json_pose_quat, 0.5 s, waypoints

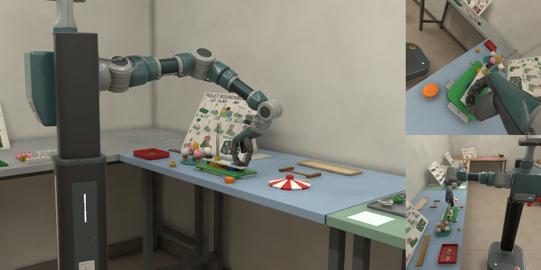R -29 -604 56, 0 0 -100, 92 38 0, 19, tips 15 29 124, 25 62 126, 7 64 125, -10 42 56, -22 42 51. Base. Camera -1556 307 424, 89 -44 -15, -44 -90 0
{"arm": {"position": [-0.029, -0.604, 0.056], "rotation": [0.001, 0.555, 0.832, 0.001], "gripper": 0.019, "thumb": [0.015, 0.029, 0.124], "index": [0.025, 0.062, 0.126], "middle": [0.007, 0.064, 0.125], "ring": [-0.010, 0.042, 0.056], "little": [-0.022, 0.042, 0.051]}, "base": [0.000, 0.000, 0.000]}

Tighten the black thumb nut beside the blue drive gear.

{"arm": {"position": [-0.030, -0.604, 0.056], "rotation": [0.003, 0.903, 0.429, 0.000], "gripper": 0.005, "thumb": [0.017, 0.046, 0.119], "index": [0.022, 0.051, 0.122], "middle": [0.006, 0.056, 0.122], "ring": [-0.010, 0.043, 0.056], "little": [-0.021, 0.041, 0.052]}, "base": [0.000, 0.000, -0.001]}
